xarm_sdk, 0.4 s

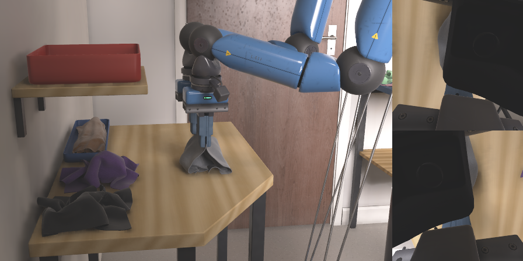R 460 -74 81, 0 5 -100, 100 6 0, 3. L 454 32 81, 1 -6 -100, -100 -5 0, 2. Base. Camera 614 1100 402, -13 -96 -27, -99 13 0
right.set_servo_cartesian([459.8, -74.2, 81.1, 179.9, -3.1, 93.2])
right.set_gripper_position(25)
left.set_servo_cartesian([454.3, 32.4, 81.2, -179.8, -3.2, -86.9])
left.set_gripper_position(21)
base.move(0.0, 0.0, 0.0)

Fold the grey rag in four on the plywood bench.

right.set_servo_cartesian([459.7, -74.4, 81.9, 180.1, -3.0, 93.2])
right.set_gripper_position(224)
left.set_servo_cartesian([454.3, 32.5, 81.2, -179.9, -3.1, -86.9])
left.set_gripper_position(1)
base.move(0.0, 0.2, 0.0)
